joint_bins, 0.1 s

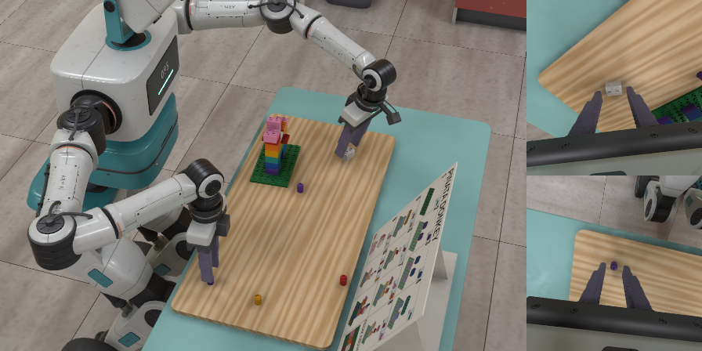R joints 91 79 -88 128 -88 92 -131, 342 -329 55, 0 0 -100, 0 100 0, 33. L joints 100 7 -121 44 -61 94 1, 558 162 46, -24 14 -96, -49 -87 0, 49. Torso joints 197. Base. Camera 733 -1436 1348, -18 73 -66, 97 24 0

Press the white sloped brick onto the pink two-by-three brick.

128 128 128 128 128 128 128 67 127 128 128 128 127 127 128 99 128 128 128 128
